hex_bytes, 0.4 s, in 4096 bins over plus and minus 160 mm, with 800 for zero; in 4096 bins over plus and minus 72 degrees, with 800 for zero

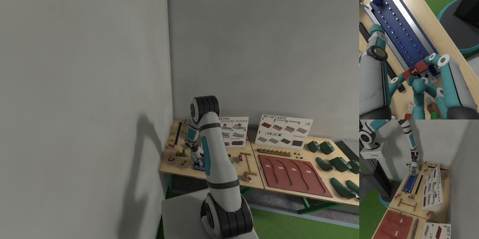R 169 918 485, 36 93 -7, -91 37 17, 80, tips 0 -107 138, 34 -13 148, -9 -12 117, 13 -18 91, -33 -14 147. Base. Camera 1792, 0 69 72, 100 0 0

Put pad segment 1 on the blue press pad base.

8038218348008008007C6800800800800800800800800800800800800800800800800800800
